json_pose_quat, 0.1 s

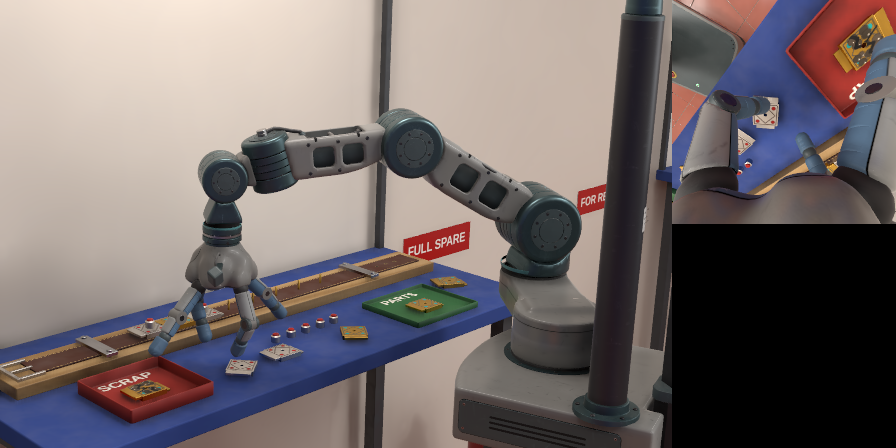R 537 199 56, 1 1 -100, 96 -29 1, 57, tips 0 -38 157, 124 0 138, 0 38 158, -124 0 138. Base. Camera -378 1567 703, 45 -85 -27, -88 -47 2
{"arm": {"position": [0.537, 0.199, 0.056], "rotation": [0.000, 0.804, 0.595, 0.007], "gripper": 0.057, "thumb": [0.000, -0.038, 0.157], "index": [0.124, 0.000, 0.138], "middle": [0.000, 0.038, 0.158], "ring": [-0.124, 0.000, 0.138]}, "base": [0.000, 0.000, 0.000]}

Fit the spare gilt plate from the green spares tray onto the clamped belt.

{"arm": {"position": [0.518, 0.146, 0.055], "rotation": [-0.001, 0.805, 0.594, 0.003]}}
